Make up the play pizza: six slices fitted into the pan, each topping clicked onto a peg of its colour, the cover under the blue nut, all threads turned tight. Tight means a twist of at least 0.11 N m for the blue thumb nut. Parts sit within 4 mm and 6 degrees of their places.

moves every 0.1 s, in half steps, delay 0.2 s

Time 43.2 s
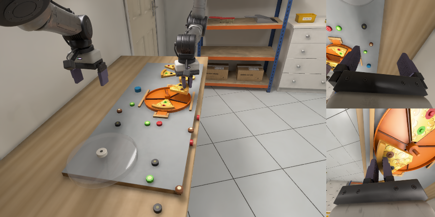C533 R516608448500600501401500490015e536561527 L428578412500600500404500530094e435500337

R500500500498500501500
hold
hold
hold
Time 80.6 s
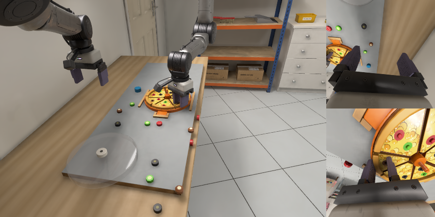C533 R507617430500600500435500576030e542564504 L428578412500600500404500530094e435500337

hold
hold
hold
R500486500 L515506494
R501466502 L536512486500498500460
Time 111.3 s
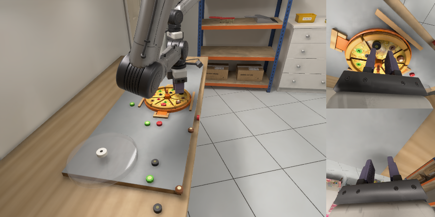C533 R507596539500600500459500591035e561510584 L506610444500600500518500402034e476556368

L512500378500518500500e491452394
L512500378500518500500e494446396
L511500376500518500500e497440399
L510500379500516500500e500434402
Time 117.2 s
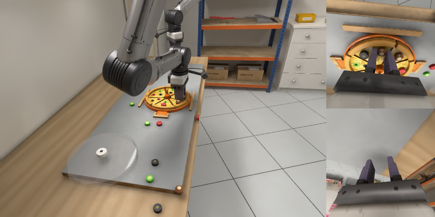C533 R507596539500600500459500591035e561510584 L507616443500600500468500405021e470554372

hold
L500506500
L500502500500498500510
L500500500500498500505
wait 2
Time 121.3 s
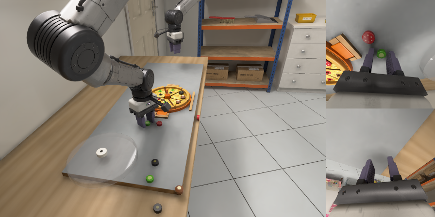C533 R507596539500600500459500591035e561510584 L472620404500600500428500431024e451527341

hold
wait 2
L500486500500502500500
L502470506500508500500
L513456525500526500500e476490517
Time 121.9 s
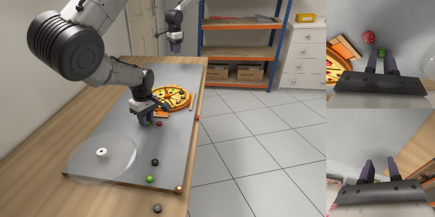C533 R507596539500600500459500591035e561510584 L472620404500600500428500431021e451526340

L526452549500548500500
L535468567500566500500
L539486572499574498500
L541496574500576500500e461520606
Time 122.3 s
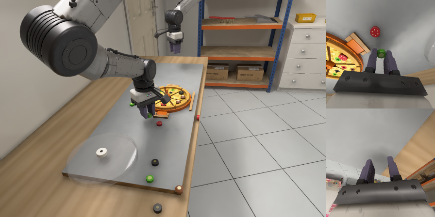C533 R507596538500600500459500591035e561510584 L476611411499600500412500452021e445526348

L540500576500576500500
L540502578498570501500
L542504576500558500500e499526600
L535508557500536500500e516532558
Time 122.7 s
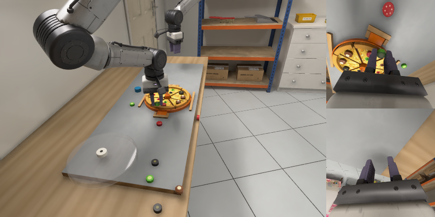C533 R507596539500600500459500591035e561510584 L485610427500600500400500506021e438531372

L520512534500514500500e520526526
L508508514
hold
hold
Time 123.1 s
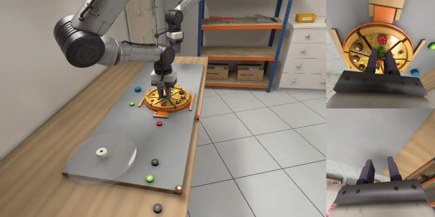C533 R507596539500600500459500591035e561510584 L491612438500600500404500529021e441536381

hold
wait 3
L499506498
L499512496
L501514496
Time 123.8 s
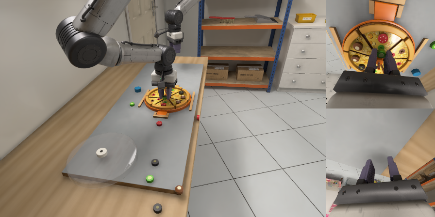C533 R507596539500600500459500591035e561510584 L491612438500600500404500528021e441536381

L500514500
L500514500
L500514500
L500514500
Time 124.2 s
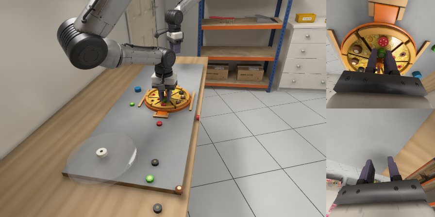C533 R507596539500600500459500591035e561510584 L491615437500600500404500528021e442536381

L500514500
hold
hold
L500504500
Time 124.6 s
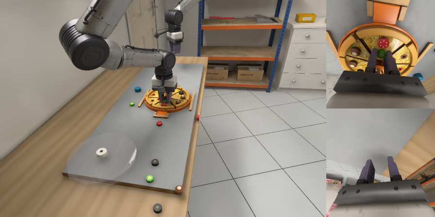C533 R507596538500600500459500591035e561510584 L491617437500600500404500528021e443537381

L500500500500500500510
L500500500500500500505
hold
hold
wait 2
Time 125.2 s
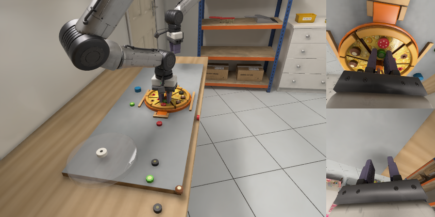C533 R507596539500600500459500591035e561510584 L491617437500600500404500528025e443537381

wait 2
L501484498
L501470489500500500509
L504474455500504500500
L509486414500508500500e509488412
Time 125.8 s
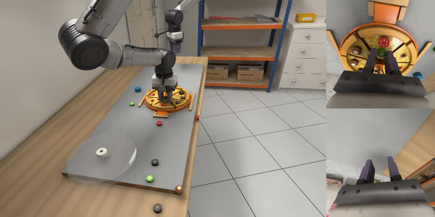C533 R507596539500600500459500591035e561510584 L491614437500600500404500528026e443537380

L512494387500512500500e533492372
L516500377500514500500e541484364
L514502378500514500500e548472366
L512500378500516500500e558462365
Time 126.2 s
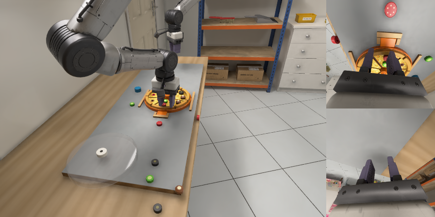C533 R507596538500600500459500591035e561510584 L493611415500600500407500536035e447533356

L513500376500518500500e559452376
L515500375500520500500e556442389
L514500378500520500500e562436395
L514500380500518500500e558430409
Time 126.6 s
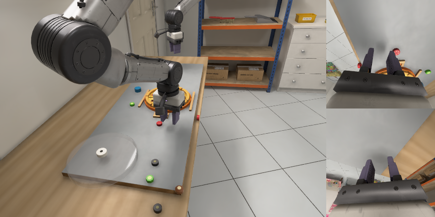C533 R507596538500600500459500591035e561510584 L496611392500600500411500546035e455526335

L513500376500518500500e551426423
L511500376500518500500e550424432
L514500378500516500500e547428443
L514500378500514500500
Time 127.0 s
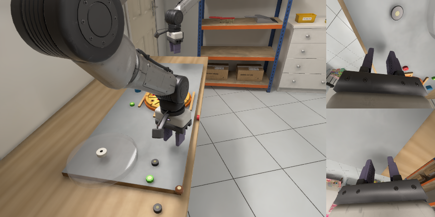C533 R507596539500600500459500591035e561510584 L498611362500600500420500560035e470508312

L511500385500512500500
L510502395498510501500
L509510427498508501500
L505518459
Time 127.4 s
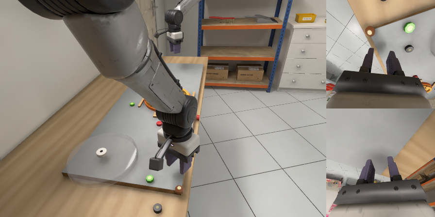C533 R507596538500600500459500591035e561510584 L501612337500600500426500567035e477495304

L500514485
hold
L500500500
hold
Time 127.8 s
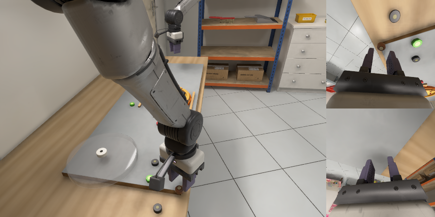C533 R507596539500600500459500591035e561510584 L501614332500600500427500568035e478495303

hold
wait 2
L500510500
L501522502
L501528502
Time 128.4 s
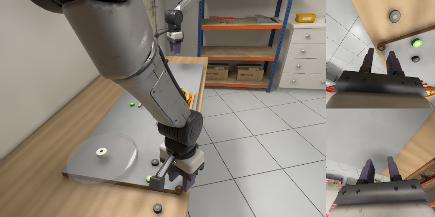C533 R507596538500600500459500591035e561510584 L501615332500600500427500568035e478496304

L501526502
L500516500
hold
hold
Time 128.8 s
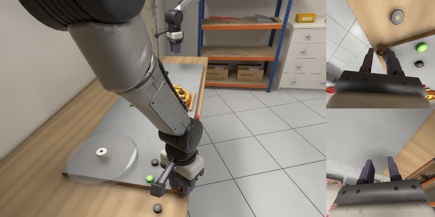C533 R507596539500600500459500591035e561510584 L501620332500600500427500568035e477500305

L499500498500500500478
hold
hold
hold
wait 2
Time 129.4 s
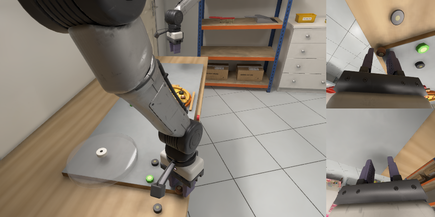C533 R507596539500600500459500591035e561510584 L501620332500600500427500568032e477500305

hold
hold
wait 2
L501482502
L498464509
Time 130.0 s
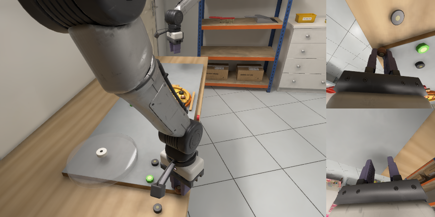C533 R507596539500600500459500591035e561510584 L501620332500600500427500568021e477500305

L490454540500504500500
L483456580502508499500
L477472610502512499500
L474490623500514500500
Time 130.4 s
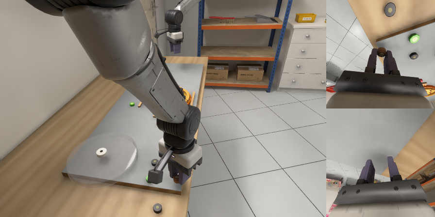C533 R507596538500600500459500591035e561510584 L499611340500600500429500570021e476496304

L473500628500518500500
L473502628500520500500
L473500626500522500500
L473500628500522500500
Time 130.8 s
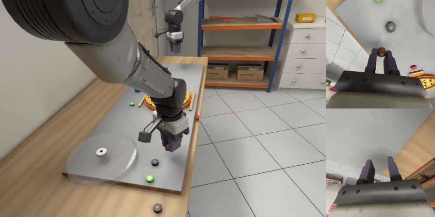C533 R507596539500600500459500591035e561510584 L494610367500600500438500579021e468508313

L471500628500522500500
L473500628500522500500
L473500626500522500500
L473500626500522500500e447550608
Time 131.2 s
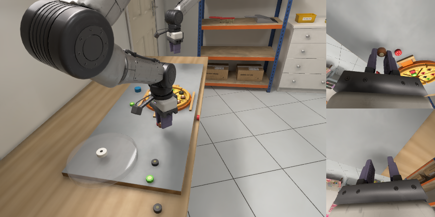C533 R507596539500600500459500591035e561510584 L489610391500600500451500587021e460520326

L473500626502520499500e451542613
L473500626502516499500e457536616
L473502620500512500500
L477504610500510500500
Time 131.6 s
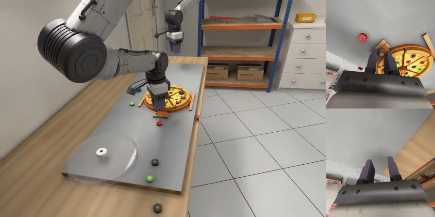C533 R507596539500600500459500591035e561510584 L483610422500600500466500594021e447533355

L483508581
L491510548
L495508518
hold
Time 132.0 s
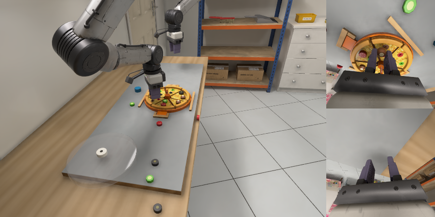C533 R507596539500600500459500591035e561510584 L480612440500600500470500595021e445537372

hold
L500500500
hold
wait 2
L501506502
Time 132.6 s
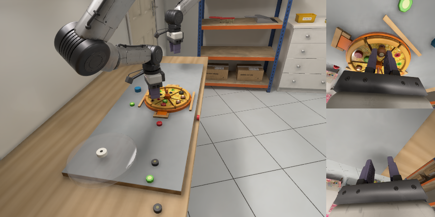C533 R507596539500600500459500591035e561510584 L480612441500600500470500595021e445537372

L501512504
L501514502
L500514500
L500514500
L500514500
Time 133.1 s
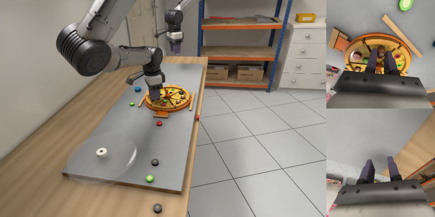C533 R507596539500600500459500591035e561510584 L480614441500600500470500595021e445538373

L500514500
L500512500
L500512500
L500510500500500500500
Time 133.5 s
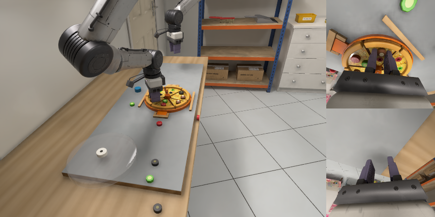C533 R507596538500600500459500591035e561510584 L480616441500600500470500595021e446539374

hold
hold
L500506500
L500502500500500500510
L500500500500500500505
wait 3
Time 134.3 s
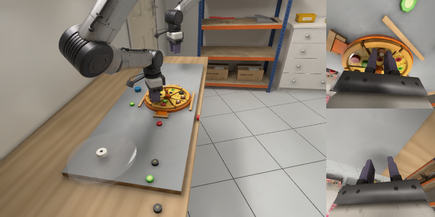C533 R507596539500600500459500591035e561510584 L480616441500600500470500595022e446539374

hold
L500484500
L503468497500496500509
L519458486500478500500
L541460474500456500500
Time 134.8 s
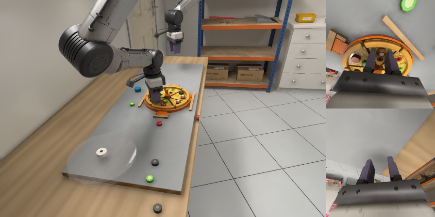C533 R507596539500600500459500591035e561510584 L480615441500600500470500595026e446539373

L557476465500438500500
L559492465500424500500
L555500466500418500500
L549502468500418500500e570526453
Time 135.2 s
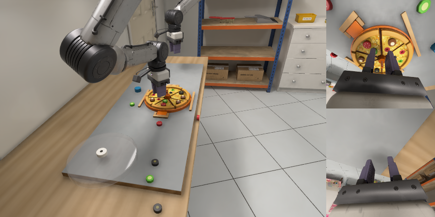C533 R507596539500600500459500591035e561510584 L488607435500600500438500579035e455543363

L546500471500420500500e567520456
L544500473500420500500
L546500471500420500500
L544502471500420500500
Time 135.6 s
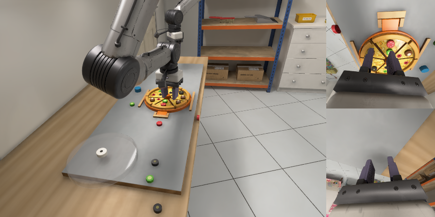C533 R507596539500600500459500591035e561510584 L499607429500600500404500529035e470548353

L544502471500418500500
L544500473500420500500e575504463
L546500473500420500500e571498466
L546500471501420502500
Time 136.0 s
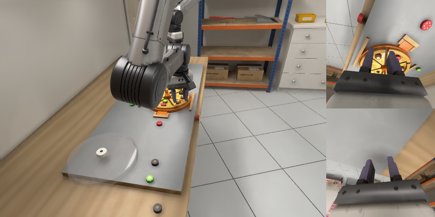C533 R507596539500600500459500591035e561510584 L507608423500600500403500476035e483550346

L549500468500420500500
L553504467500420500500
L552518469500424500500
L544534473500434500500e561486479
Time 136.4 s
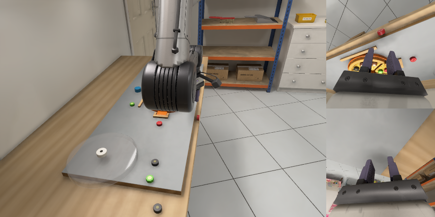C533 R507596539500600500459500591035e561510584 L518608416500600500439500421035e504548336

L524540483500460500500e531494493
L507536494e509502504
L500522500501498502500e499504504
Le499502502
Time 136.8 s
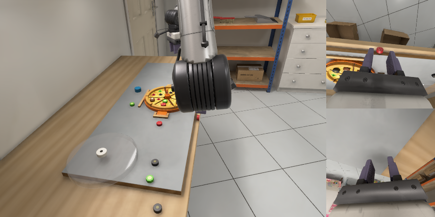C533 R507596538500600500459500591035e561510584 L526615411500600500474500403035e512546334

L500500500
hold
hold
hold
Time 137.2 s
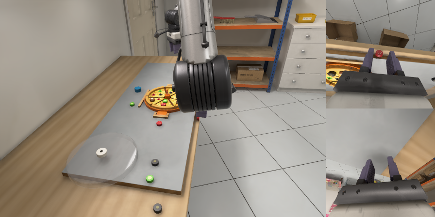C533 R507596539500600500459500591035e561510584 L526616411499600500474500403035e512546334

hold
L501514502500498500500
L501526502
L501532502499498498500
L500530500
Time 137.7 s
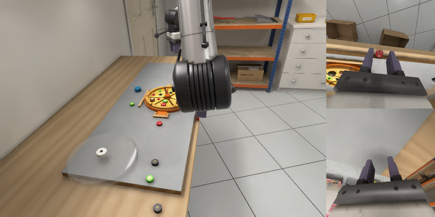C533 R507596539500600500459500591035e561510584 L526617411499600500475500403035e512547334

L500518500
hold
L500500500
L500500500501500502478
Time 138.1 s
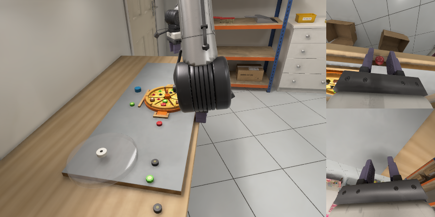C533 R507596539500600500459500591035e561510584 L526623411500600500475500403035e513548336

hold
L500500500500500500500
L500500500
hold
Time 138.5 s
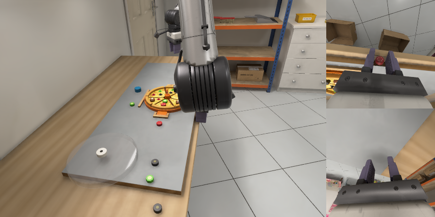C533 R507596539500600500459500591035e561510584 L526623411500600500475500403021e513548336

hold
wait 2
L499484498499500496500
L496470495497500488500
L485466483492500473500
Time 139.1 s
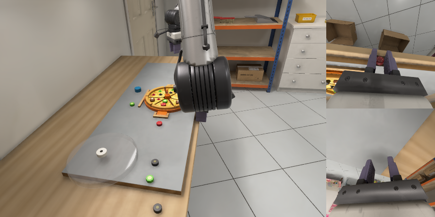C533 R507596539500600500459500591035e561510584 L526623411500600500476500403021e513548336

L474466474490500455500
L466474468486500444500e430488486
L466484466485500440500e428490493
L463492465485500438500
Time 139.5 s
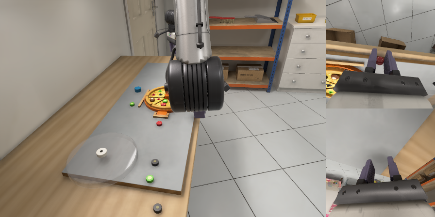C533 R507596539500600500459500591035e561510584 L523616408519598495475500403021e507546333

L463494465485500438500
L459494464486500442500
L457496464487498447500
L465502470492498465500
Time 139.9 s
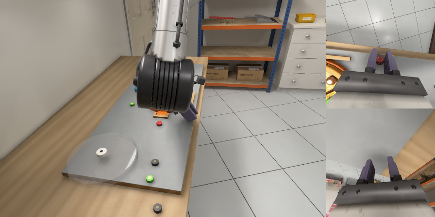C533 R507596539500600500459500591035e561510584 L514614400563575483475500403021e491544334

L474508480497500482500
L487512489
L495514497499500498500
hold
